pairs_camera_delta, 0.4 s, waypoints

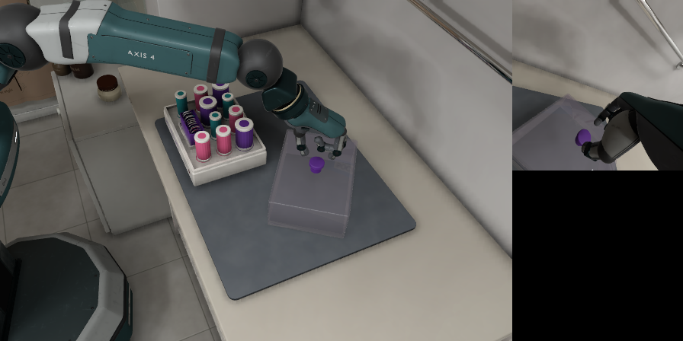R 117 -34 875, 0 60 80, 99 14 -10, 21, tips 15 22 124, 16 72 125, 6 43 74. Base. Camera 773, 1 -65 -76

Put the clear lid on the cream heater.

position x=+0 y=+7 z=+8 rotation rx=+0.7 ry=+0.8 rz=+0.6 grip=+1 thumb thumb_x=+0 thumb_y=+0 thumb_z=+0 index index_x=+0 index_y=+0 index_z=+0 middle middle_x=+0 middle_y=+0 middle_z=+0 | base forward=+0 left=+0 turn_left=+0.0
